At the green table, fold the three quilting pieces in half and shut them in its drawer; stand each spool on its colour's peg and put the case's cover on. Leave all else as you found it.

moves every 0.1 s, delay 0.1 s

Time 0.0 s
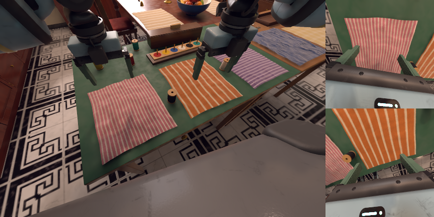C557 R541561323501600500595500531110e614517301 L460564320500600500595500530110e405519266

hold
B497499501
B490498502
B481496505
B471494508
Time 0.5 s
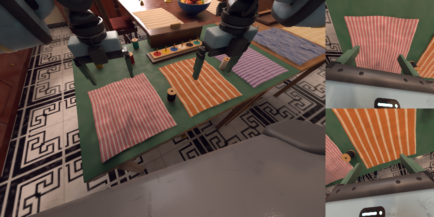C557 R541561323501600500595499531110e614517301 L460564320500600500595500530110e405519267

B462492510
B454491512
B447489513
B441488515
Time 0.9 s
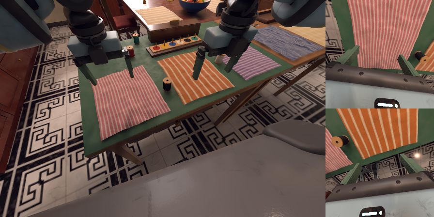C557 R541561323501600500595499531110e614517301 L460564320500600500595500530110e405519266

B437487516
B434486517
B434485517
B434485517
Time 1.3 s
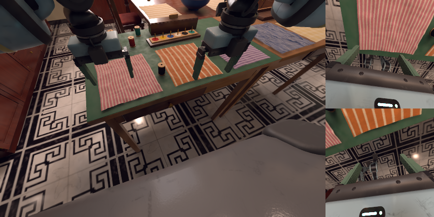C557 R541561323501600500595499531110e613517304 L460564320500600500595500530110e404519270

B436486517
B437487517
B442488515
B448489513
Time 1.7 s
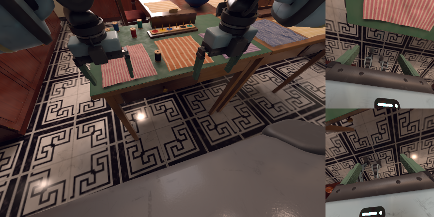C557 R541561323501600500595499531110e613517304 L460564320500600500595500530110e404519270

B455490512
B463492510
B472494508
B480496505
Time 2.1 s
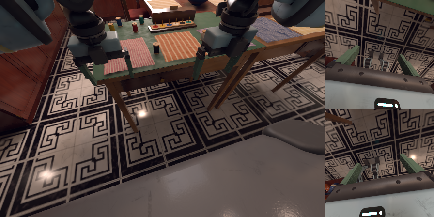C557 R541561323500600500595500531110e614517301 L460564320500600500595500530110e405519267

B490498502
hold
hold
hold
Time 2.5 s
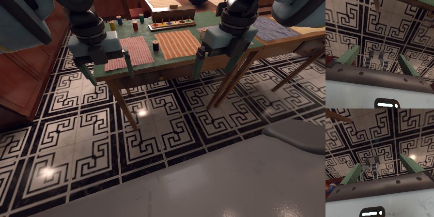C557 R541561323500600500595500531110e614517301 L460564320500600500595500530110e405519267

hold
hold
hold
hold
R498502502501500500500
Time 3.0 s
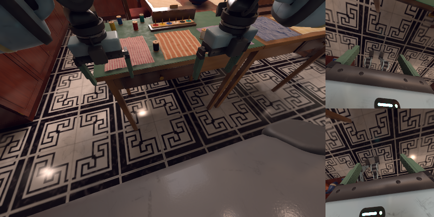C557 R541561323501600500595500531110e614517301 L460564320500600500595500530110e405519266

R496504504503500501494
R492508507506500502500
R488512510508500503492
R484516514511500503500
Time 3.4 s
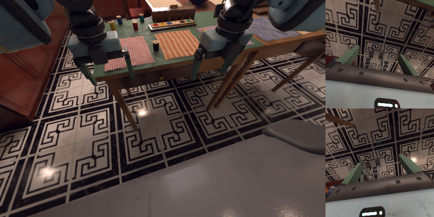C557 R539564325499600506595500531098e614518302 L460564320500600500595500530110e405519266

R481519518513500504492
R479521519515500505500
R479521519516500505493
R478520519516500505500
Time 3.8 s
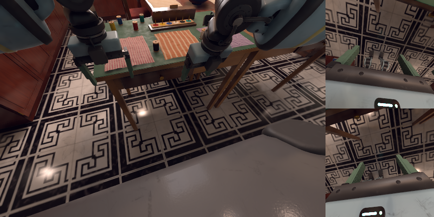C557 R530572333492596526595499531084e611521304 L460564320500600500595500530110e405519266

R478521519515500505493e490507508
R478521520515500505500
R478520520516500505493
R479520518516500505500
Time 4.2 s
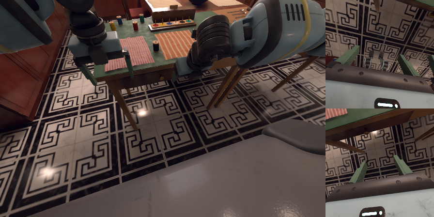C557 R520581341485587547595500531070e606525308 L460564320500600500595500530110e405519266

R481518517516500505493
R484515516516500505500
R487511514515501505497
R486513515512500504500
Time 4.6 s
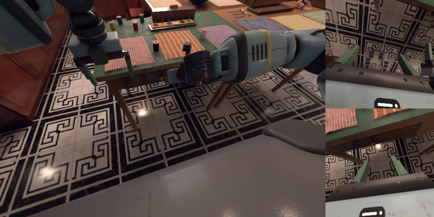C557 R513588348480575563595500531062e600532312 L460564320500600500595500530110e405520266

R483517519509500503500
R484518521507500502500
R486517521506500502497
R490513518505500501500e487509504
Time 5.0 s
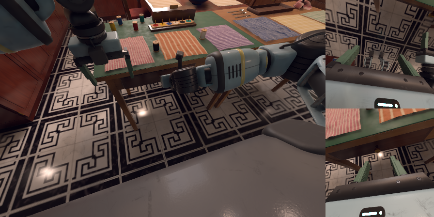C557 R506596356477563574595500530056e594539314 L460564320500600500595500530110e405519266

R492511514504500501500e490507503
R494506510503500501500e493505502
R497504506502500501500e496503501
hold
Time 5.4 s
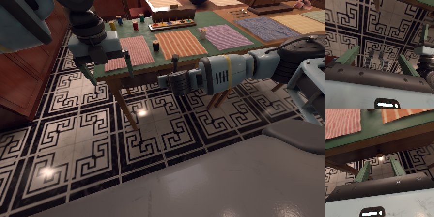C557 R502599362476558578595500530056e589542315 L460564320500600500595500530110e405519266

hold
R500500500
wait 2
R500501501
R499502502500500500497
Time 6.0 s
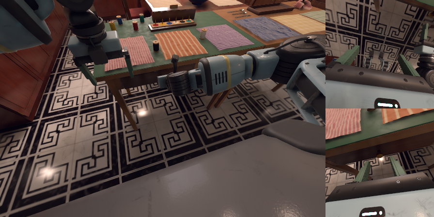C557 R502600362475558578595500530056e589543315 L460564320500600500595500530110e405519266

R498504504
R498507506
R498509508
R498510509501500500500
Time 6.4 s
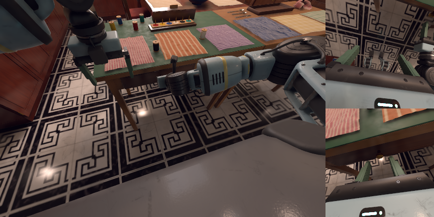C557 R501602364475558578595500530053e588544316 L460564320500600500595500530110e405519266

R497511511
R496512511500500500495
R496511511
R497510512
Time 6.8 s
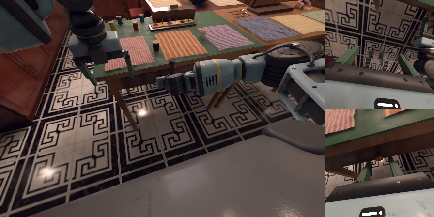C557 R500606368475557578595500530048e585547316 L460564320500600500595500530110e405519266

R497509511
R497508510
R497506509
R498505507500500500497
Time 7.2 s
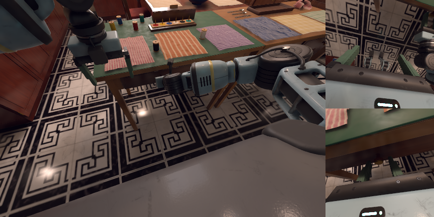C557 R498611374475557578595500530048e582549316 L460564320500600500595500530110e405519266

R498503504
R499502502
R500501501
hold
